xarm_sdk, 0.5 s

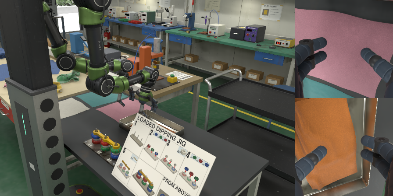R 443 -225 101, 31 -3 -95, 95 -8 31, 51, tips 0 -35 145, 12 34 147, -12 33 147. L 460 -26 102, 31 -3 -95, -95 7 -31, 51, tips 0 35 145, 12 -34 147, -12 -34 147. Base. Camera -626 -1132 814, 69 60 -41, 66 -75 2
right.set_servo_cartesian([443.3, -225.5, 101.2, 161.9, 0.1, 85.3])
right.set_gripper_position(345)
right.move_thumb(0.0, -34.9, 145.3)
right.move_index(11.5, 33.6, 146.6)
right.move_middle(-11.5, 33.3, 146.8)
left.set_servo_cartesian([460.2, -26.3, 101.7, -162.0, -0.6, -94.5])
left.set_gripper_position(346)
left.move_thumb(0.0, 34.6, 145.3)
left.move_index(11.5, -33.5, 146.7)
left.move_middle(-11.5, -34.0, 147.0)
base.move(0.0, 0.0, 0.0)

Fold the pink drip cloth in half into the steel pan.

right.set_servo_cartesian([472.8, -147.2, 95.1, 165.5, -0.2, 85.2])
right.set_gripper_position(347)
right.move_thumb(0.0, -35.0, 145.3)
right.move_index(11.5, 33.7, 146.5)
right.move_middle(-11.5, 33.4, 146.7)
left.set_servo_cartesian([489.4, 52.8, 95.5, -165.4, -0.3, -94.4])
left.set_gripper_position(347)
left.move_thumb(0.0, 34.7, 145.2)
left.move_index(11.5, -33.6, 146.6)
left.move_middle(-11.5, -34.2, 146.9)
base.move(0.0, 0.2, 0.0)
